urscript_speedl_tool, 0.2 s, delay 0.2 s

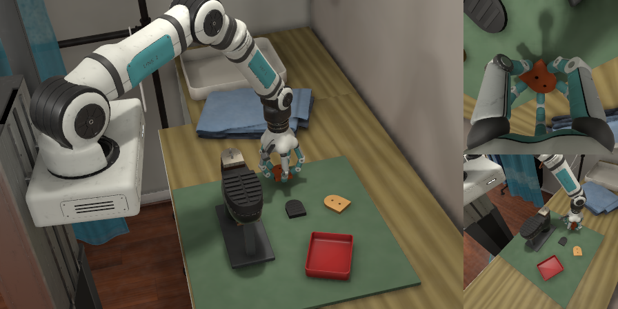R 35 1131 1464, -1 100 0, -19 0 98, 58, tips 0 -35 146, 29 -9 146, 22 30 146, -23 31 146, -32 -10 146. Base. Camera 1988, -6 59 81, 100 9 0

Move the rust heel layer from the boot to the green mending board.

speedl(in_tool([-0.003, -0.001, 0.044, 0.00, 0.00, 0.00]), a=5)
rq_move(186)
set_thumb([0.000, 0.000, 0.000])
set_index([0.000, 0.000, 0.000])
set_middle([0.000, 0.000, 0.000])
set_ring([0.000, 0.000, 0.000])
set_little([0.000, 0.000, 0.000])
set_base([0.000, 0.000, 0.00])
